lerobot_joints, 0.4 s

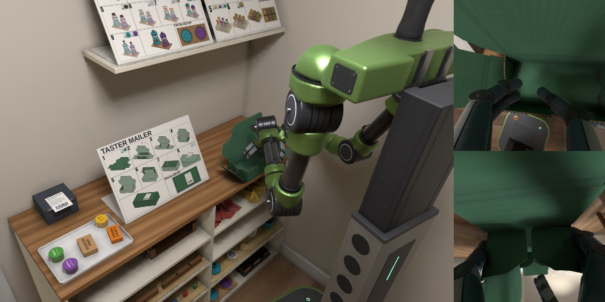R joints 6 17 70 54 -64 162, 599 -104 884, -17 68 -72, -97 -24 0, 126, tips 0 -73 145, 12 68 145, -12 75 145. L joints -24 4 109 13 -76 119, 543 42 958, 37 22 -90, 24 -96 -14, 24, tips 0 21 145, 12 -20 146, -12 -21 146. Torso joints 702. Base. Camera -476 842 1845, 69 -46 -56, -51 -86 6
{"right_j1.pos": 6.0, "right_j2.pos": 17.4, "right_j3.pos": 70.2, "right_j4.pos": 53.9, "right_j5.pos": -63.6, "right_j6.pos": 161.9, "right_grip.pos": 100, "right_thumb_x.pos": 0.0, "right_thumb_y.pos": -72.9, "right_thumb_z.pos": 145.1, "right_index_x.pos": 11.5, "right_index_y.pos": 68.0, "right_index_z.pos": 145.1, "right_middle_x.pos": -11.5, "right_middle_y.pos": 75.4, "right_middle_z.pos": 145.0, "left_j1.pos": -24.0, "left_j2.pos": 4.0, "left_j3.pos": 108.9, "left_j4.pos": 13.5, "left_j5.pos": -76.2, "left_j6.pos": 118.8, "left_grip.pos": 19, "left_thumb_x.pos": 0.0, "left_thumb_y.pos": 21.0, "left_thumb_z.pos": 144.9, "left_index_x.pos": 11.5, "left_index_y.pos": -19.6, "left_index_z.pos": 146.1, "left_middle_x.pos": -11.5, "left_middle_y.pos": -20.9, "left_middle_z.pos": 146.0, "t1.pos": 701.5, "forward.pos": 0.0, "left.pos": 0.0, "turn_left.pos": 0.0}

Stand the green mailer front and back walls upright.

{"right_j1.pos": 5.9, "right_j2.pos": 17.3, "right_j3.pos": 70.4, "right_j4.pos": 53.6, "right_j5.pos": -63.4, "right_j6.pos": 162.0, "right_grip.pos": 89, "right_thumb_x.pos": 0.0, "right_thumb_y.pos": -40.9, "right_thumb_z.pos": 151.1, "right_index_x.pos": 11.5, "right_index_y.pos": 22.0, "right_index_z.pos": 145.0, "right_middle_x.pos": -11.5, "right_middle_y.pos": 63.9, "right_middle_z.pos": 149.3, "left_j1.pos": -17.0, "left_j2.pos": -6.3, "left_j3.pos": 125.7, "left_j4.pos": 12.7, "left_j5.pos": -84.1, "left_j6.pos": 112.5, "left_grip.pos": 21, "left_thumb_x.pos": 0.0, "left_thumb_y.pos": 22.6, "left_thumb_z.pos": 145.6, "left_index_x.pos": 11.5, "left_index_y.pos": -21.3, "left_index_z.pos": 147.0, "left_middle_x.pos": -11.5, "left_middle_y.pos": -20.7, "left_middle_z.pos": 146.9, "t1.pos": 701.5, "forward.pos": 0.1, "left.pos": 0.0, "turn_left.pos": 0.0}
